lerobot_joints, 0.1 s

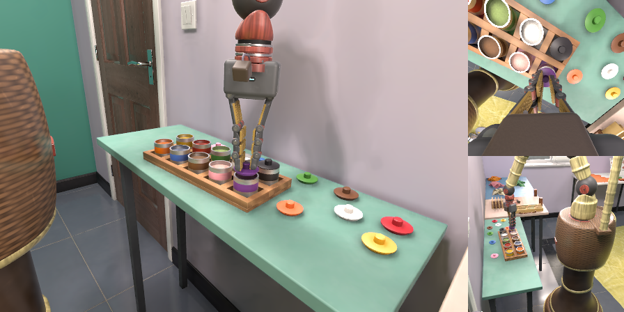R joints 30 25 41 88 0 27 -71, 500 -270 87, -1 0 -100, 66 -75 0, 13. Torso joints 330. Camera 184 -646 275, 56 75 -35, 81 -59 4
{"j1.pos": 29.9, "j2.pos": 25.0, "j3.pos": 40.6, "j4.pos": 87.7, "j5.pos": 0.0, "j6.pos": 26.7, "j7.pos": -71.1, "grip.pos": 10, "t1.pos": 329.8}

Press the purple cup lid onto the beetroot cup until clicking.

{"j1.pos": 29.9, "j2.pos": 26.0, "j3.pos": 41.2, "j4.pos": 87.3, "j5.pos": 0.0, "j6.pos": 25.4, "j7.pos": -71.1, "grip.pos": 7, "t1.pos": 329.8}
